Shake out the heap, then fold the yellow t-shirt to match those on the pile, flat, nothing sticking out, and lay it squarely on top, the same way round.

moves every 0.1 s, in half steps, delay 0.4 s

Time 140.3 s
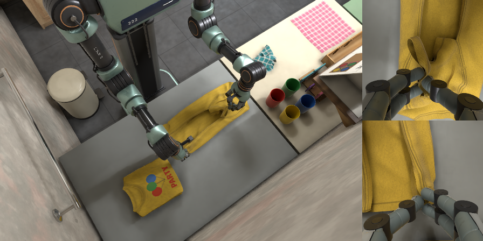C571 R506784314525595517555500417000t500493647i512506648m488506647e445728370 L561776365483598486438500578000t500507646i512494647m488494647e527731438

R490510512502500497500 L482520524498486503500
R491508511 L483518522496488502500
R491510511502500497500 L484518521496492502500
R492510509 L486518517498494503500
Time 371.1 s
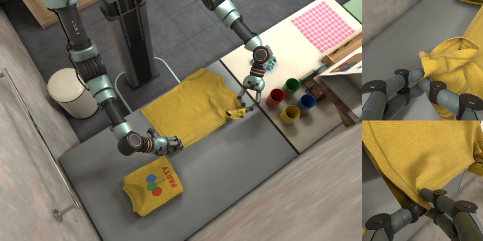C571 R503775315574567511555431547000t500498645i512504647m488504647e422716377 L577774358480562424409517538000t500504642i512494645m488495644e540719463

R516514479485506505500 L514516478501490496500
R516512479487506506500 L513514480501490496500
R515512481487504506500 L513514480501490496500
R512510482485504505500 L512512482501490496500
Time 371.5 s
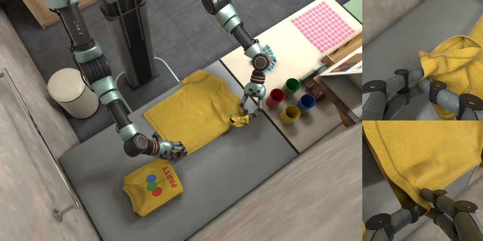C571 R507779309572570502558438552000t500498645i512504647m488504647e427715375 L581778352487563424407520532000t500504642i512494645m488495644e541717456

R510508485486504503500 L510510485501490496500
R507502490491502503500 L505504492
hold
L499496502
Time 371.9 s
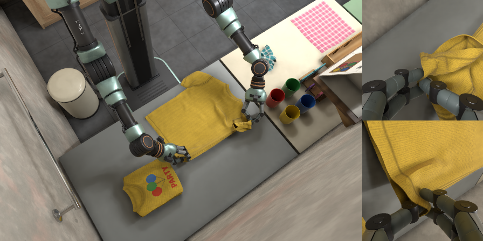C571 R510782305569572493562445556000t500498645i512504647m488504647e431713374 L584782347494564423406522525000t500504642i512494645m488495644e541714451

hold
hold
hold
L499496502
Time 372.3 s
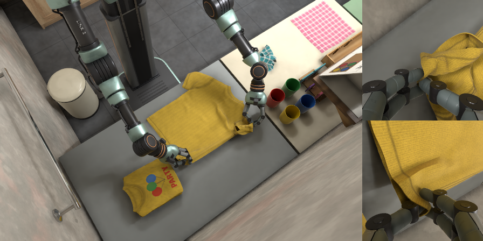C571 R512783303568573489564450558000t500498644i512504647m488504647e433712374 L585783345498564423405523522000t500504642i512494645m488495644e542713448

hold
L500496500
hold
hold
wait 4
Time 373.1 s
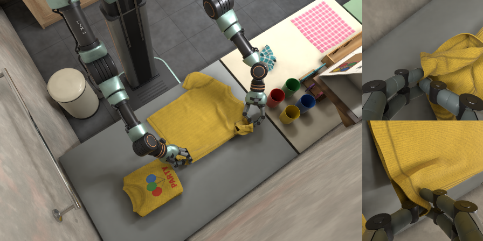C571 R512783303568573489564450558000t500498644i512504647m488504647e433712374 L586783345498564423405523522000t500504642i512494645m488495644e542713447

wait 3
R494494506 L492486512501510498500
R491490511500498500500 L485474519503520495500
R487488513500496500500 L484468525503526495500
R487488513500494500500 L484470525503526495500
R487490513502494501500 L485474523503526495500
R490492512502494501500 L483478522503528495500
R488492511 L484480521503528495500
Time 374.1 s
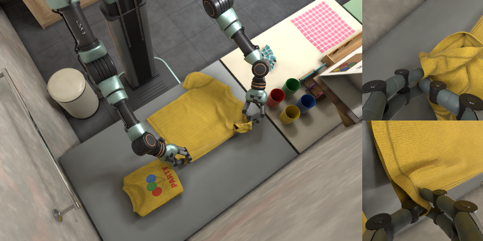C571 R511782304568573489564449558000t500498644i512504647m488504647e432713375 L584780347492565425408525531000t500504642i512494645m488495644e542714450

R488494511500496500500 L484486521503526495500
R488496514500494500500 L483490522502524489500
R488496514501494498500 L482494524500524486500
R488498514501494498500 L479494525498524484500
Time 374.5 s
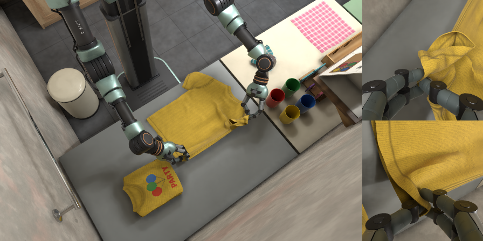C571 R508781306568573493561449560000t500498644i512504647m488504647e430714376 L580776352481567429417527548000t500504642i512494645m488495644e543715453

R488500514500494500500 L479496525498524484500
R488498514500494500500 L482496524499524483500
R488498514502494501500 L482496524499524483500
R488498514502494501500 L482496524499524483500
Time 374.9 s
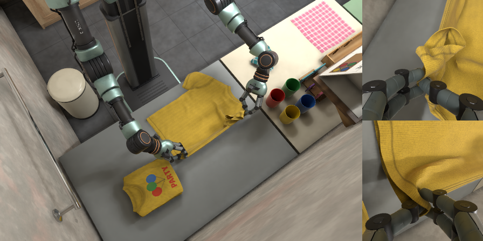C571 R506780309568573496559448562000t500498644i512503647m488504647e428716378 L577774356474570433429533562000t500504642i512494645m488495644e543715455

R488500514500494500500 L480496523498524484500
R487500513500494500500 L482496524498522484500
R486500515502494501500 L482498524497524483500
R488500514501494503500 L479502525495524482500
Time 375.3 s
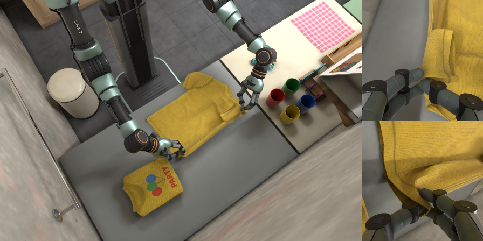C571 R504780311568573499557448564000t500498645i512503647m488504647e426717379 L573774361472573437445541573000t500504642i512494645m488495644e541717459

R488502514501494503500 L479504525492526480500
R488506514501494503500 L478510526490528479500
R487508516501494503500 L480514527490528479500
R488510514501494503500 L481516526489526481500
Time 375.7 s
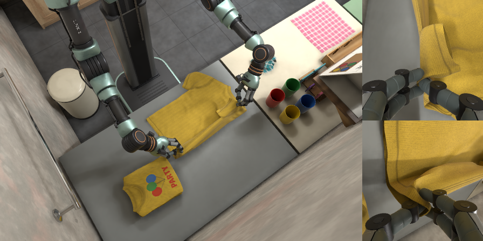C571 R502781314568574502554448566000t500498645i512503647m488504647e424717380 L570774366470575441463548580000t500504642i512494645m488495644e539719463

R488512514502494501500 L481520526489528481500
R490512512502494501500 L484520521490526479500
R491512511501494503500 L483520518492526480500
R492510509501496503500 L485520516491522485500
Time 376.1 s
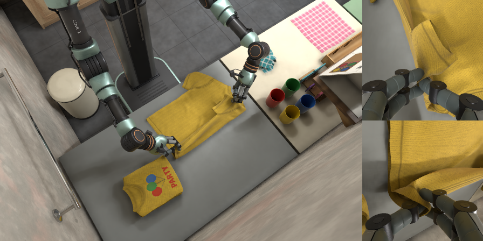C571 R500782317566575506553449568000t500498645i512503647m488504647e423718380 L565776371470575442487557581000t500504642i512494645m488495644e536721468

R492508509501496503500 L487518516492516487500
R492510509 L490520515493512488500
R493508507499496502500 L490518512495512489500
R494510506 L490520512495512489500
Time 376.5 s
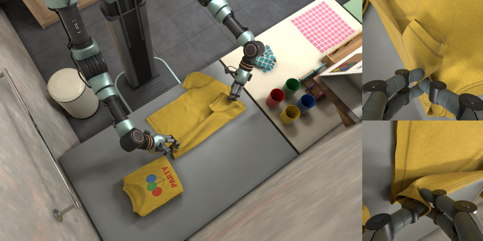C571 R498785319565576509551449570000t500498645i512503646m488504648e422718380 L562781375469575442510563577000t500504642i512494645m488495644e533722472

R495510504499496502500 L491520511492512490500
R495510504 L493522510492512490500
R497508505501496503500 L496520507494510491500
R498504503 L497512505497506493500
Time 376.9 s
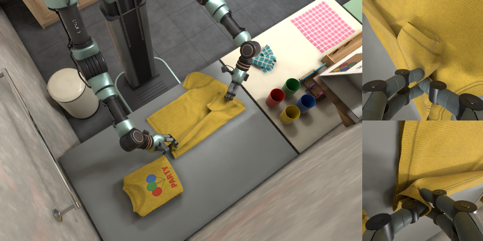C571 R496788321563577510549450571000t500498645i512503646m488504648e422718381 L560785377470575441522565572000t500504642i512494645m488495644e531723474

hold
hold
hold
hold
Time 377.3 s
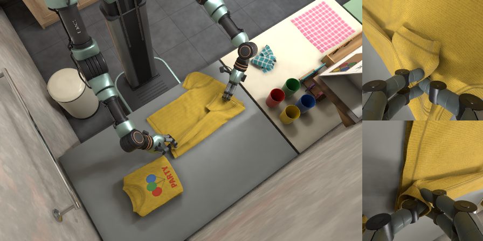C571 R496790321562578512549450572000t500498645i512503646m488504648e423718380 L559790379470574440532567567000t500504642i512494645m488495644e530723475

hold
R500498500
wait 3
R500490500495502504500 L497490498498498499500
R501482498492506509500 L495482497498494499500
